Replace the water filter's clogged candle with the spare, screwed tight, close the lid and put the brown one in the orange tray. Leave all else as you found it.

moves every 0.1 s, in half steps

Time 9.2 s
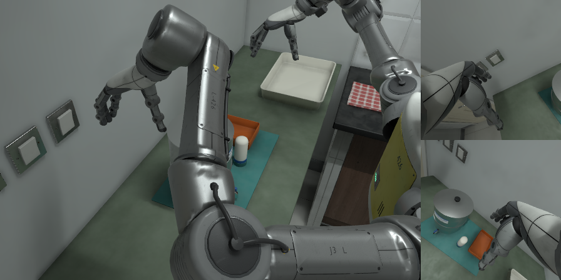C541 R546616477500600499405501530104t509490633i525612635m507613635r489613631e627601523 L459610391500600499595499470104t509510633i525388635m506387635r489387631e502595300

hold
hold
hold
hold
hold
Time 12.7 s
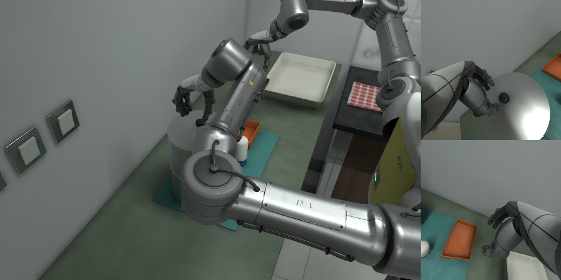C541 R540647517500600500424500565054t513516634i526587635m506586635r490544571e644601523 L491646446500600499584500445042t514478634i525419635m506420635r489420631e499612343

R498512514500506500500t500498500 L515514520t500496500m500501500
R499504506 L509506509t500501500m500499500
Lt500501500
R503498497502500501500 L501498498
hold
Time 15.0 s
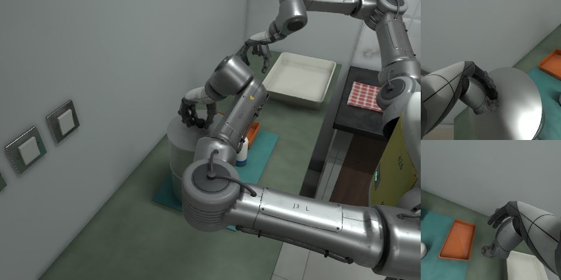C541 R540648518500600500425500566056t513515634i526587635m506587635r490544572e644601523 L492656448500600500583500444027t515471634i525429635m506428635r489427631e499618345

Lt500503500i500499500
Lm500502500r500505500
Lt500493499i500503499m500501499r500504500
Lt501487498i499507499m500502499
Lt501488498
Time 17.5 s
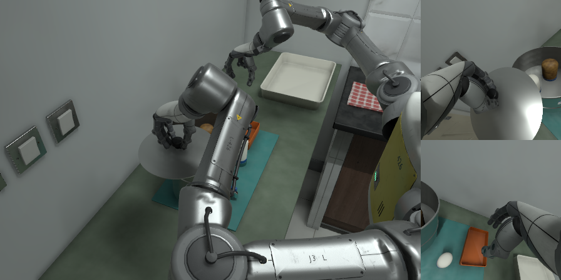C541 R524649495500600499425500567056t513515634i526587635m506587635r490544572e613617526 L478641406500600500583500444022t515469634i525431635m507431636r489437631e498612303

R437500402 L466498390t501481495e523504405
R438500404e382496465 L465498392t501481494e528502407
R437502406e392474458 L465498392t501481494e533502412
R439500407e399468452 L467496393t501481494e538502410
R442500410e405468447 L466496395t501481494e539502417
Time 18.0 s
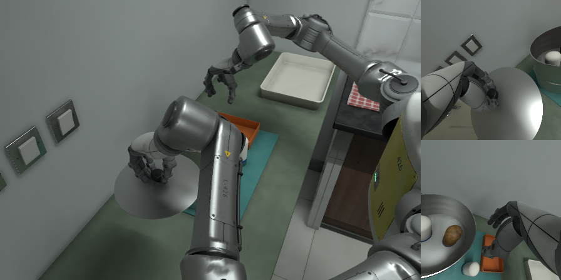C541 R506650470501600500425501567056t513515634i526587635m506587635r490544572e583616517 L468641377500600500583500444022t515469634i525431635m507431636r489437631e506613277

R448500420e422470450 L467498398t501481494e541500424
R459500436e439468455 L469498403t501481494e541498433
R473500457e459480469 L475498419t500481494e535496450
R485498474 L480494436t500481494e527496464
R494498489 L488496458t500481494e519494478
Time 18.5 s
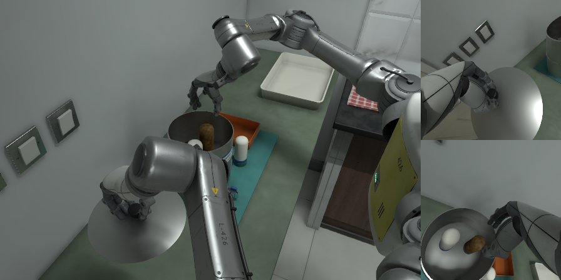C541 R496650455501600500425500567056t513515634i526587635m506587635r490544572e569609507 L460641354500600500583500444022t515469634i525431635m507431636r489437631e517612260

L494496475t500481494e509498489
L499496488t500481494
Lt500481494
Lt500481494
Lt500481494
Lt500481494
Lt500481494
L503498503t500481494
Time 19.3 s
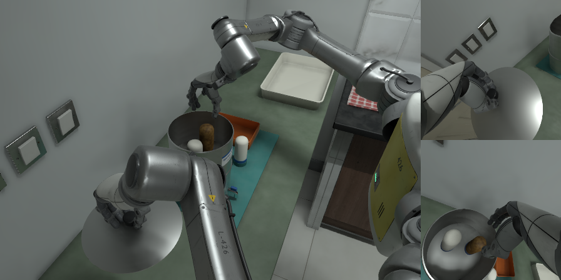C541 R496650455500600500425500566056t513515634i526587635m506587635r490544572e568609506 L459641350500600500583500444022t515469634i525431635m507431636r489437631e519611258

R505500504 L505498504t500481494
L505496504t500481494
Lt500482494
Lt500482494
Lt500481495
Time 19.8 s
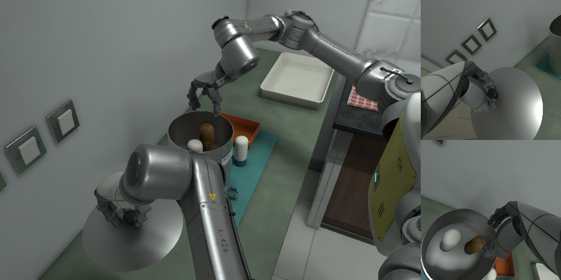C541 R496650455500600500425500566056t513515634i526587635m506587635r490544572e568609507 L459641351500600500583500444022t515469634i525431635m507431636r489437631e519611259

R503498499500510500500t500501500e493490492 Lt500481495i499511497
R504500502500532500500t500505500i500498500m500498500r500500499e480464476 Lt500481495
R504502502500558500500t500501500i500499500m500500501r499500500e468442459 Lt500481494
R504504502500580500500t500502500i500499500m500499500e457424439 Lt500482494
R504506502502594501500t500499500e453418424 Lt500482494
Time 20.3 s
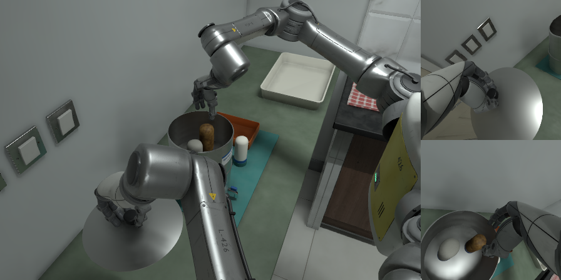C541 R496652455500600499463501593052t513517634i526586635m506586635r489544571e563598499 L459641351500600500583500444022t515469634i525431636m507431636r489437631e519611259

R505506504502600501500e454422416 Lt500482494
R504504506500600500500e459432416 Lt500482495
R506504507500600500500r501500500e462442417 Lt500482495
R506504507501600498500e466454419 Lt500482495
R506506507501600498500e468468424 Lt500482495
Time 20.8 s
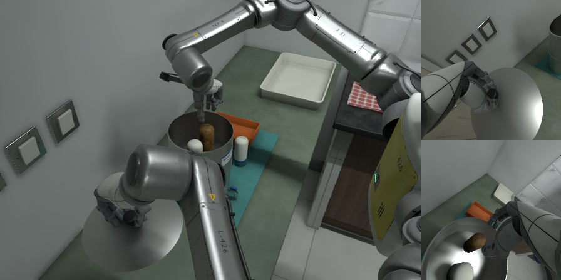C541 R497654456500600500551500586053t513517634i526586635m506585635r490544572e554581479 L459641351500600500583500444022t515469634i525431636m507431636r489437631e519611259

R504504506500600500500e472488441 Lt500482495
R502504505499598502500 Lt500482495
R504506506499598502500 Lt500482495
R506510507497600501500e486548518 Lt500482495
R506510507497600501500e495542526 Lt500482495
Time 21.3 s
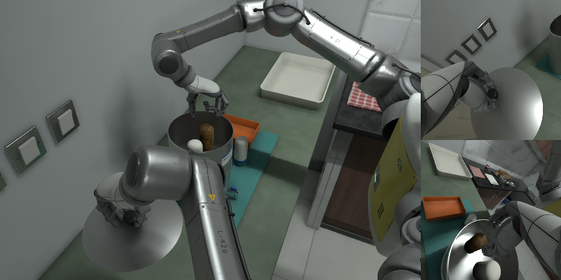C541 R497656457500600501599500513053t513517634i526586635m506585635r490544571e550584474 L459641351500600500583500444022t515469634i525431636m507431636r489437631e519611259

R506508507497596501500e503538537 Lt500482495
R506510505497588501500t500501500i500498500m500498500e510534542 Lt500482495
R507514503497574501500t500504500r500500499e513528539 Lt500482495
R505524502497556501500t500501500i500499500m500500501r499500500e512524532 Lt500482495
R505540502497536501500t500503500i500499500m500499500 Lt500482495
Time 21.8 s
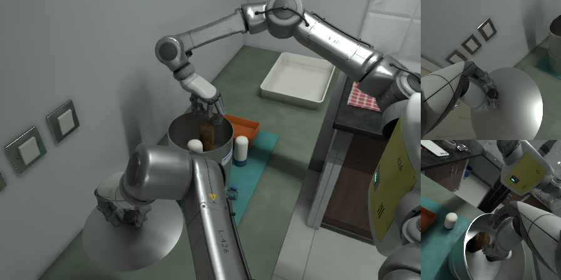C541 R497660458500600501586500449049t513519634i526584635m506584635r489544571e553590484 L459641351500600500583500444022t515469634i525431636m507431636r489437631e519611258

R504552502497522501500t500499500 Lt500482495
R504554502497516501500m500499500 Lt500482495i498512496
R502540501499512502500t500501500i500498500m500498500 Lt500482495
Rt501505500i500494500m500495500r501500500 Lt500482495
R504502500t501509500i500491500m501500500 Lt500481495
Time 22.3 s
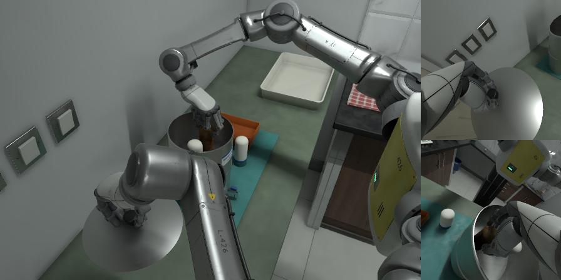C541 R497670458500600500580500440044t514521634i526581635m506583635r489544571e554595487 L459641351500600500583500444022t515470634i525431635m507431636r489437631e519611258

Rt500501500i500499500m500499500 Lt500481494
Rt500511498i499496499m500494498r500500498 Lt500481494
Rt502526493i498489497m499486496r500500497 Lt500481494
Rt504537487i498482495m500481493 Lt500482495
Rt503535488m500481494r500500497 Lt500482495
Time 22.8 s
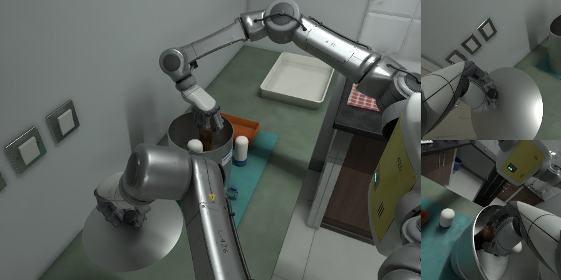C541 R497670458500600500580500440040t514525633i526579635m507582635r490544569e554595488 L459641351500600500583500444022t515469634i525431635m507431636r489437631e519611258

Rt503536487i498480495m500479494r500500497 Lt500482495
R504498502500488500500t503536487r500500497 Lt500481494
R504498502500456500500t503536487r500500497 Lt500481494
R504498502501428498500t503536487r500500497 Lt500481494
R504498500501414498500t503537487r500501497 Lt500482495
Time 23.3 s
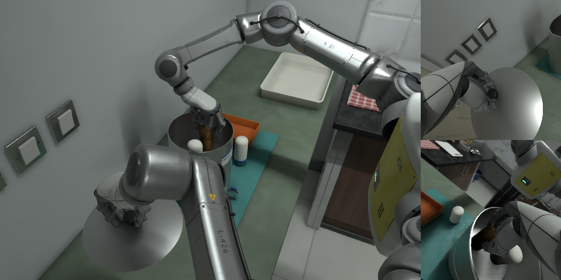C541 R497670458500600500596500471039t514524634i525579635m506581635r490544564e550595483 L459641351500600500583500444022t515469634i525431635m507431636r489437631e519611258

R506498501501412498500t503537486r500501497e474488451 Lt500482495
R506498501501414498500t503537486 Lt500482495
R508498501503428499500t502524494i499489498m500488497 Lt500482494
R507498503503460499500t500505500i500499500m500498500r500500501 Lt500481494
Rt500501500i500502500m500501500 Lt500481494
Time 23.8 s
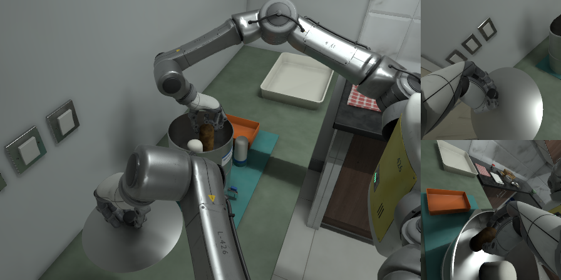C541 R497670458500600500596500528042t514521634i526577635m507580635r490545562e547590475 L459641351500600500583500444022t515469634i525431635m507431636r489437631e519611258

Rt500501500m500502500 Lt500482495
R505500502500500500500i500502500m500502500 Lt500482495
Rt500502499i500502500m500502500 Lt500482495
R504500500500518500500t500500499i500505500m500505500 Lt500482495
R504500500500560500500i500503500m500503500e499526513 Lt500481495
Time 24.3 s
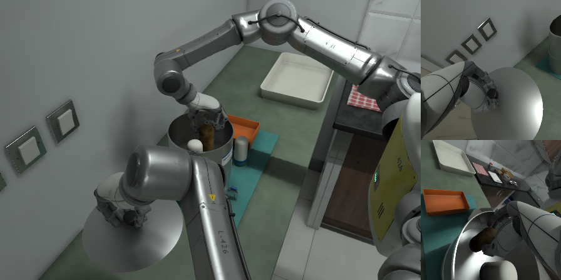C541 R497670458500600500598500519049t513518634i526582635m507584635r490545563e547591475 L459641351500600500583500444022t515470634i525431635m507431636r489437631e519611259

R505500502499596502500i500501500m500501500 Lt500481495
R505500504499614502500m500498500 Lt500481495
R505500504497618501500r500499501e533520559 Lt500481494
R504498502497618501500t500498500r500499504 Lt500481494
R504496502497616501500t500499500i500501500r500499505 Lt500481494
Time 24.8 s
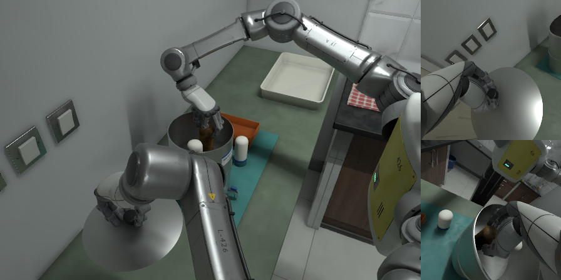C541 R497670458500600501569501427049t513518633i526582635m507584635r490544565e555595488 L459641351500600500583500444022t515469634i525431635m507431636r489437631e519611259

R504496500497616503500t500499501 Lt500482494
R504498502497616503500e579482568 Lt500482494
R504498502497616503500r500500501 Lt500482495
R504498502497618503500 Lt500482495
R503496503497618503500m500498499 Lt500482495
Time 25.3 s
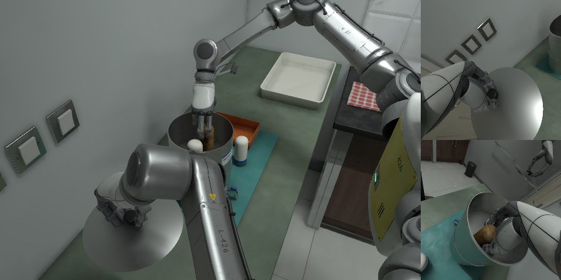C541 R497670458501600501472501404049t513519634i526584635m507584636r490544568e575588505 L459641351500600500583500444022t515470634i525431635m507431636r489437631e519611258

R502496501497600503500t500502500i500500501m500499500r500500503e558470522 Lt500481495
R503496497497556503500t501504500 Lt500481495
R502496496t501508499i499496500m500496500 Lt500481495
R499498497499504502500t502521495i499489498m500489497r500500498 Lt500481494
R501498498500484500500t503532490i498482496m500483495r500500497 Lt500481494
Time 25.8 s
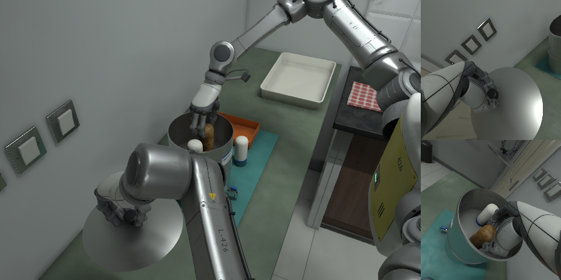C541 R497670458500600500441500419041t514524634i526581635m507581635r490544570e583583507 L459641351500600500583500444022t515470634i525431635m507431636r489437631e519612259

R503496499500442500500t503530491i499485497r500500497 Lt500481494
R503496499500404500500t502528492r500500497 Lt500482495
R503496499500388500500t502526493m499487497r500500497 Lt500482495
R503496497500386500500t502523494i498488498m499488497r500500497 Lt500482495
R503496497501386498500t501520495i498490498m500490497r500500497 Lt500482494
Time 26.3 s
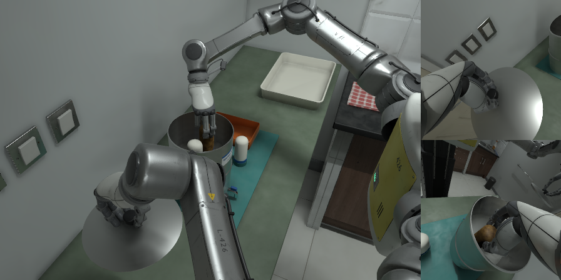C541 R497670458499600500526500403040t514524634i526581635m506581635r490544565e569594503 L459641351500600500583500444022t515470634i525431635m507431636r489437631e519611259

R503496497501386498500t501517496i499491499m500491498r500501497e405526423 Lt500482494
R505496498501384498500t501515497i499492499m500492498r500501497 Lt500482494
R505496498503384499500t500514497i500493499m500493498 Lt500482495
R504496500505386498500t500514497i499494499m500494498r499501498 Lt500482495
R504496500505386498500t500513497i500495499e451488423 Lt500482495
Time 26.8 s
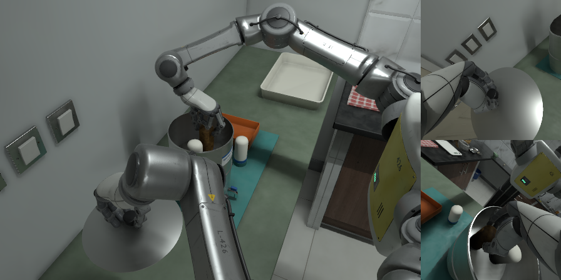C541 R497670457499600499596500473041t514523634i525580635m506580635r489545561e551597485 L459641351500600500583500444022t515470634i525431635m507432636r489437631e519611258

R506496501503386499500t500513497r500502499 Lt500481495
R505496502503402499500t500508499i500497500m500497500r500501500 Lt500481495
R505496502504446500500t500502500i500499500m500499500r500499501 Lt500481495
R505496504504482500500t500501500i500501500m500501500 Lt500482495
Rt500500499i500501500m500501500 Lt500482495
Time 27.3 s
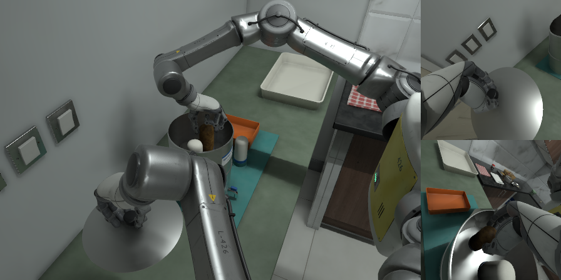C541 R497670457500600500596500528044t514520634i526581635m506581635r489545561e547592476 L459641351500600500583500444022t515470634i525431635m507431636r489437631e519611258

R503498503500516500500t500501500i500502500m500502500 Lt500482494
R504498502500560500500t500500499i500502500m500502500 Lt500481494
R504500502499598502500t500499500i500503500m500503500e508532530 Lt500481495
R505500504499612502500i500501500m500501500 Lt500482495
R505500504499614502500 Lt500482495
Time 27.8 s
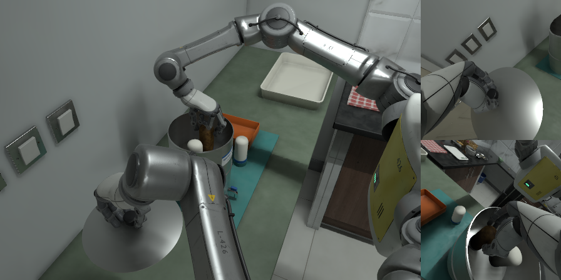C541 R497670457500600501592500461048t513519634i526583636m506584635r489545561e550596482 L459641351500600500583500444022t515470634i525431635m507431636r489437631e519611259

R505498502497616501500t500499500r500499504 Lt500482495
R506498501497616501500r500499506 Lt500481495
R504498502497616501500r500499506e571490571 Lt500481495
R504498502497616503500m501500500r500500506 Lt500481494
R504496502498616504500 Lt500482494
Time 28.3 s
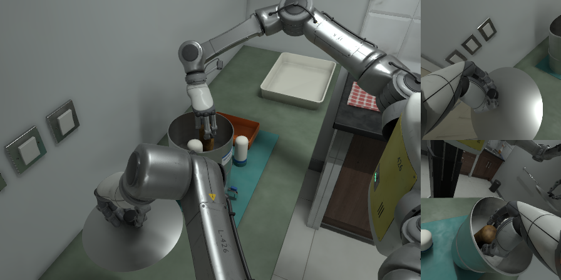C541 R497670458501600501513501401048t513519634i526583636m507583635r489544569e566594501 L459641351500600500583500444022t515470634i525431635m507431636r489437631e519611258

R504496500498616504500e584466548 Lt500482494
R503496499497616503500 Lt500482495
R504496500497598503500t500502500i500497500m500497500r500500501 Lt500482495
R504496500498554504500t501504501i500495500m500495500 Lt500482495
R503496499498518504500i500495500m500498500 Lt500481495
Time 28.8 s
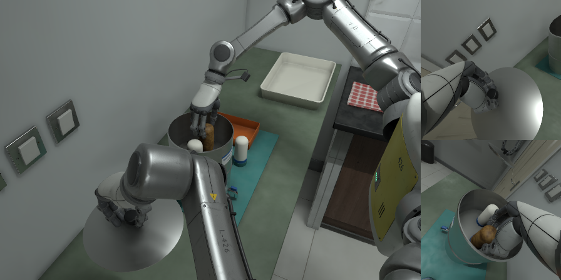C541 R497670457501600500441501419044t514521634i526581636m507582636r489544571e583584508 L459641351500600500583500444022t515470634i525431635m507432636r489437631e519611259

Rt500501500i499499500 Lt500481495
Rt501511498i499495499m499494498r500500498 Lt500482495
Rt502521495i498490498m499490497r500500497 Lt500482495
Rt502523494i499488497m499488496 Lt500482495
R503498499500482500500t502523494i499486497m500487496r500500497 Lt500482495
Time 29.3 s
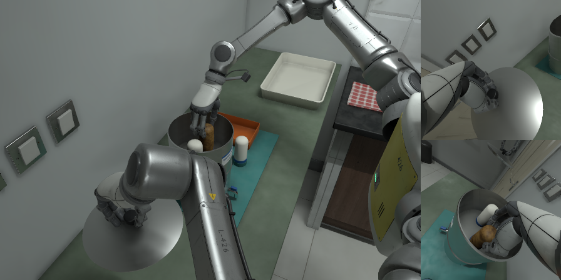C541 R497670458500600500442500419041t514524634i526580635m506580635r489544569e584585508 L459641351500600500583500444022t515470634i525431635m507431636r489437631e519611259

R502498501502440501500t501521495m500488497r500500497 Lt500482494
R502498501500404500500t501520496i499488498r500500497 Lt500482494
R503498499501390498500t501519496m500489498r500501497e416546462 Lt500482495
R503498499501386498500t501518496i498489498m500490498r500501497 Lt500482495
R503498499501384498500t500516497m500491498r500501497 Lt500482495
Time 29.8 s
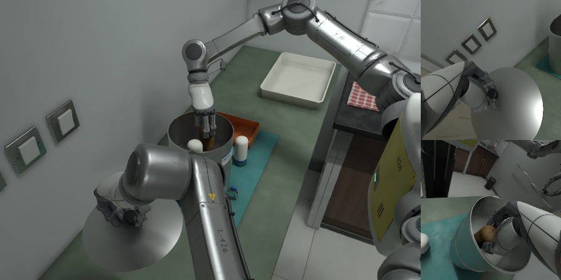C541 R497670458499600500526500403041t514523634i526580635m507580636r489545564e569594503 L459641351500600500583500444022t515470634i525431635m507432636r489437631e519611259

R504498500501386498500t500514497i499491499m500492498r500501497e407526423 Lt500481495
R504498500503386499500t500513498r500501497 Lt500481495
R504498500503386499500t500513498i499492499m500493498 Lt500482495
R504498502503384499500t500512498i499493499r500501499 Lt500482495
R504498502504386500500t500511498i499494499m500495499e450488425 Lt500482495
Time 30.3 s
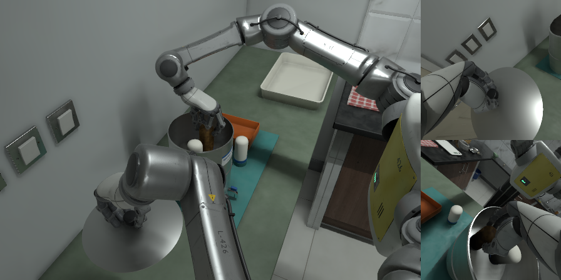C541 R497670457499600498596500473041t514522634i526579636m507579635r489546560e551598485 L459641351500600500583500444022t515470634i525431635m507432636r489437631e519611259

R504498502504386500500t500510498i500495499m500496499 Lt500482495
R504496502504402500500t500506499i500497499m500497499 Lt500482495
R504496502503444499500t500501500i500499500m500499500 Lt500482495
Rt500500501i500501500m500501500 Lt500482495
Rt500499500 Lt500482495
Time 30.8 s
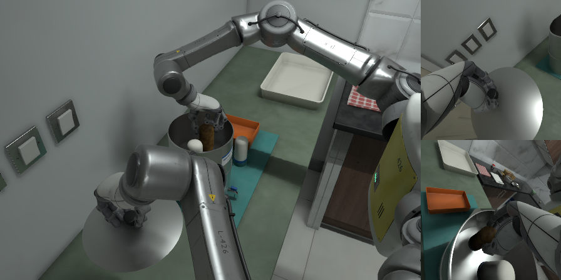C541 R497670457500600499596500528044t513520635i526580636m506580636r489547560e547593477 L459641351500600500583500444022t515470634i525431635m507432636r489437631e519611259

R504498502502518501500i500501500m500501500 Lt500482495
R504500502502560501500t500500499i500502500m500501500 Lt500482495
R504500502500596500500t500498500i500504500m500503500 Lt500482495
R503500503500612500500e518530543 Lt500482495
R505500504499614502500r500499502 Lt500482495
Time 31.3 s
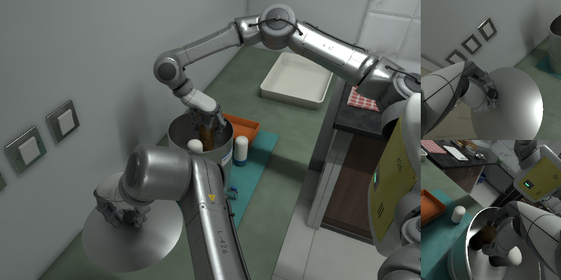C541 R497670457500600501592500461050t513518634i526584636m506583636r489547560e549597483 L459641351500600500583500444022t515470634i525431635m507432636r489437631e519611259

R505500502497614501500r500498505 Lt500482495
R505498502497616503500i500499500r500499506 Lt500482495
R505498502497616503500t500501500r500499506e573488572 Lt500482495
R504498502497616503500r500499505 Lt500482495
R504498500497616501500r500499504 Lt500482495
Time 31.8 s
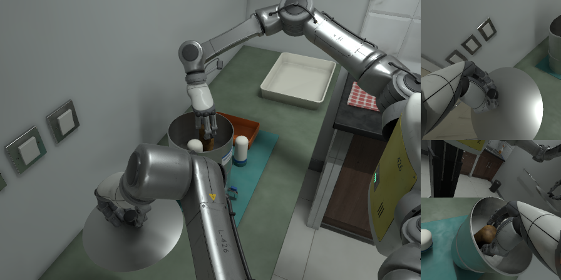C541 R497670458501600501513501401049t513518635i526583636m506584636r489544569e566595501 L459641351500600500583500444022t515470634i525431635m507432636r489437631e519611258

R504498500497616501500r500499503 Lt500482495
R504496500498616504500 Lt500482495
R504496500498600504500t501504500i500496500m500497500 Lt500482495
R502494496498554505500t501506500i500494500m500494500 Lt500482495
R500496496498518504500i499499500 Lt500482495
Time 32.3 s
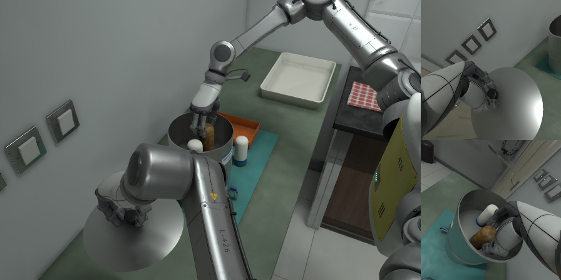C541 R497670457500600500441500419044t514520635i526580636m506581636r489543571e583585508 L459641351500600500583500444022t515470634i525431635m507432636r489437631e519611259

R500500500t500506499i499498499m500498499 Lt500482495
R502500501500484500500t501516497i499495499m500496498r500500497 Lt500482495
R502500501500440500500t502520495i499491498m500494497e463534494 Lt500482495
R500498500500404500500t501519496m500493498r500500497 Lt500482495
R501498498500386500500t501519495i499489498m500490497r500500497 Lt500482495
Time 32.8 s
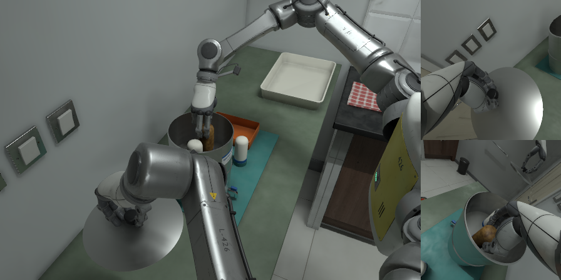C541 R497670458500600500484500401041t514523634i526581635m507581635r489543568e577590507 L459641351500600500583500444022t515470634i525431635m507432636r489437631e519611259

R502498496500384500500t501518496m500490498r500500497 Lt500482495
R502498496501384498500t501518496r500501497 Lt500482495
R503498497501384498500t501518496m500491498r500501497e406524421 Lt500482495
R503498497501384498500t501517496r500501497 Lt500482495
R503498497503384499500t501517497i499490499m500492498r500501497 Lt500482495
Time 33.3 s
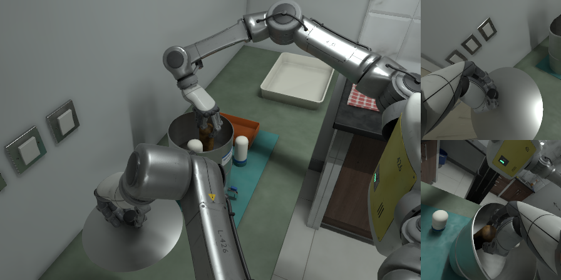C541 R497670457499600499577500436041t514523634i526580635m507580635r489545563e556598492 L459641351500600500583500444022t515470634i525431635m507432636r489437631e519611259

R503496499503384499500t501516497i499491499r500501497 Lt500482495
R503496499503384499500t501516497m500493498r500501498 Lt500482495
R504498500504384500500t501515497i499492498r500501499e463478435 Lt500482495
R504496500504402500500t500509498i499495499m500496499 Lt500482495
R504496502503446497500t500502500i500499500m500499500r500500501 Lt500482495
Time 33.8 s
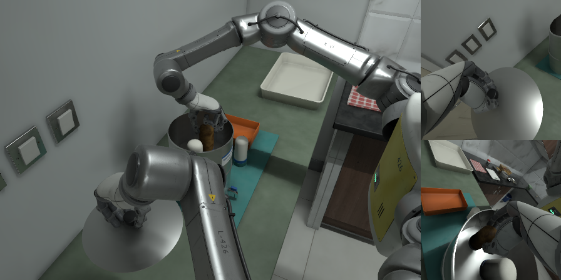C541 R497670457499600499597501525042t514522634i526580635m507580635r489546561e547593477 L459641351500600500583500444022t515470634i525431635m507432636r489437631e519611258

R504498502503482499500t500499500i500501500m500501500r500499501 Lt500482495
Lt500482495
R504498502500516500500i500501500m500501500 Lt500482495
R504498502500558500500t500499500i500501500m500501500 Lt500482495
R504498502500596500500t500498500i500503500m500503500 Lt500482495
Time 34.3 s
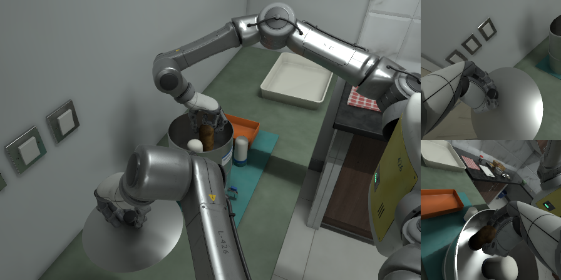C541 R497670457500600500600500501046t514520634i526582636m507582635r489545562e547595478 L459641351500600500583500444022t515470634i525431635m507432636r489437631e519611259

R503500503499612502500t500497500i500503500e519530546 Lt500482495
R505500504497616501500i500502500m500501500r500500501 Lt500482495
R505500502497616501500t500499500i499500500r500499505 Lt500482495
R506500501497614501500i500499500r500499506e560502571 Lt500482495
R504498500497616501500r500499506 Lt500482495
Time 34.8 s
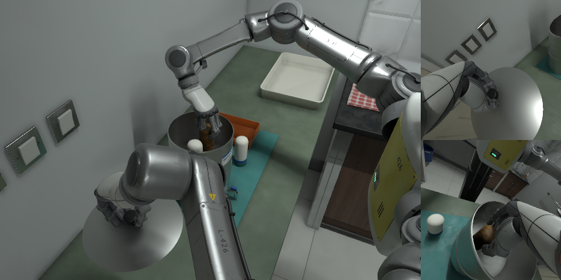C541 R497670457501600501552501415050t513518634i525584636m507584635r489544567e558598494 L459641351500600500583500444022t515470634i525431635m507432636r489437631e519611258

R504496502497616503500r500499505 Lt500482495
R504498502498616504500e584476562 Lt500482495
R504498502498614504500 Lt500482495
R504496500498614504500r500500501 Lt500482495
R504496500497598503500t501503500i500497500m500497500 Lt500482495
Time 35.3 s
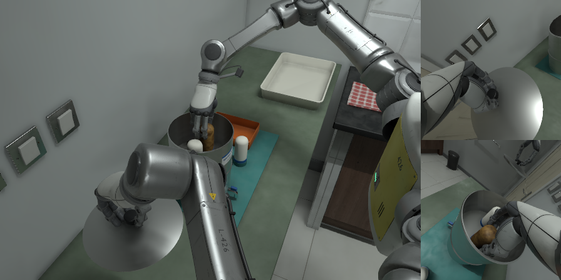C541 R497670457501600501454502411049t513518634i526583636m507583635r489543571e579589508 L459641351500600500583500444022t515470634i525431635m507432636r489437631e519611258

R505496498497554503500t501505500i500495500m500495500 Lt500482495
R503498499498518504500t501505500i500495500m500495500 Lt500482495
Rt500504499i500498499m500498499 Lt500482495
Rt501517497i499494499m500493498r500501498 Lt500482495
Rt502528493i498488497m500489496r500500497 Lt500482495
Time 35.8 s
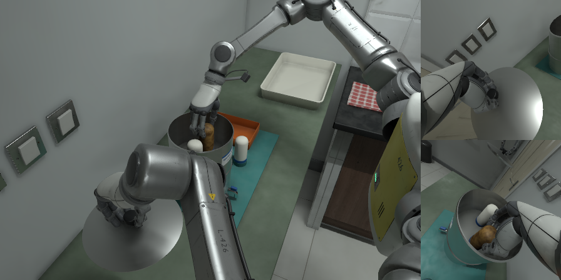C541 R497670457500600500441500420042t514522634i526580635m507580635r489544570e583586509 L459641351500600500583500444022t515470634i525431635m507432636r489437631e519611259

Rt502528492i498487497m500488496 Lt500482495
R503498499500482500500t502526493i498486497m500487496r500500497 Lt500482495
R501498498500440500500t502524494i498487498m500488497r500500497e462534492 Lt500482495
R501498498500404500500t501522495i499488498m500489497r500500497 Lt500482495
R501498498500388500500t501520495i499489498m500490497r500501497 Lt500482495
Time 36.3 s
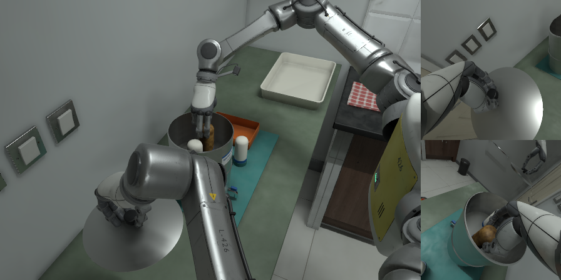C541 R497670457499600500485500401041t514523634i526579635m507579635r489543565e577591507 L459641351500600500583500444022t515470634i525431635m507432636r489437631e519612259

R503498499501386498500t501517497i499491499m500492498r500501497 Lt500482495
R503498499501386498500t501515497i499492499m500493498r500501497 Lt500482495
R503498499503386499500t500513497r500501497e405524423 Lt500482495
R503498499503384499500t500512498 Lt500482495
R503498499503384499500t500511498i499493498m500493498r500501498 Lt500482495
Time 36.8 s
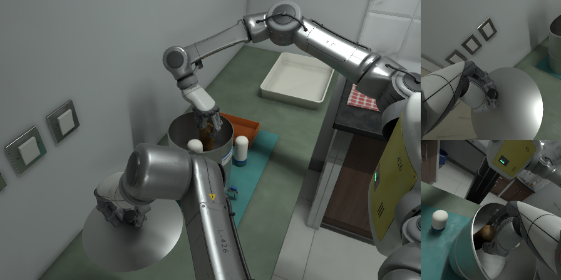C541 R497670457499600499578500437041t514522634i526580636m507580635r489545561e556598492 L459641351500600500583500444022t515470634i525431635m507432636r489437631e519611258

R503498499503386499500t500512498r500501499 Lt500482495
R504496500504386500500t500513498i499493499e452486426 Lt500482495
R504496502504384500500t501515497i499492499m500493498r500501500 Lt500482495
R504496502504402500500t500510498i499495499m500495499 Lt500482495
R504496502504446500500t500502500i500499500m500499500r500499500 Lt500482495
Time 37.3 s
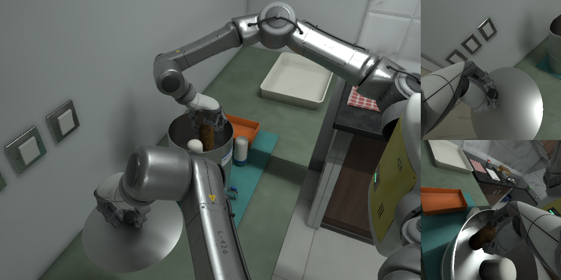C541 R497670457500600499597501525042t514522634i526580635m507580635r489547560e547594478 L459641351500600500583500444022t515470634i525431635m507432636r489437631e519611259

R504496502503482499500t500499500i500501500m500501500r500499500 Lt500482495
Ri500501500 Lt500482495
R504498502502516501500t500499500i500501500m500501500 Lt500482495
R504498502502560501500i500501500m500501500 Lt500482495
R504500502499596502500t500498500i500502500m500502500e507532529 Lt500482495
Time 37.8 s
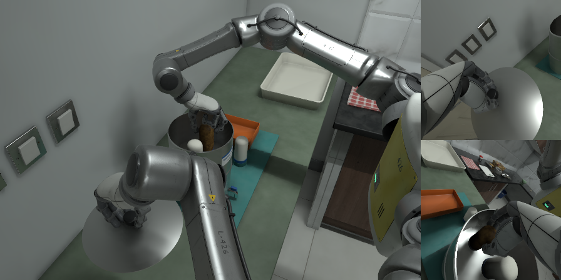C541 R497670457500600500600500501046t513520634i526582635m507581635r489546560e547595478 L459641351500600500583500444022t515470634i525431635m507432636r489437631e519611259

R503502503499612502500t500499500 Lt500482495
R505500504499616502500t500499500r500500502 Lt500482495
R505498504497616501500r500499505 Lt500482495
R505498502497614501500r500499506e560500571 Lt500482495
R506498501497614501500i499500500r500499506 Lt500482495
